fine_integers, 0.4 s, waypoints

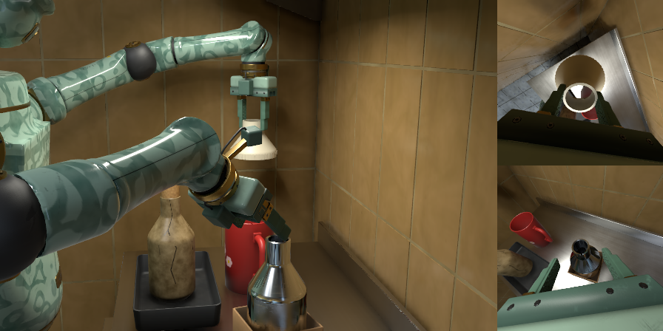R 486 -212 264, 59 46 -67, 62 -79 0, 79. L 593 332 346, 0 0 -100, 71 -71 0, 53. Base. Camera 304 -997 534, 20 96 -21, 98 -20 1
48641,-21240,26415,-25038,-8654,-11203,7949,59268,33205,34570,29018,12029,56,5315,0,0,0

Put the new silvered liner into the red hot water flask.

49723,-20446,25436,-25041,-8660,-11197,7949,59291,33202,34566,29020,12026,49,4327,24,-26,2
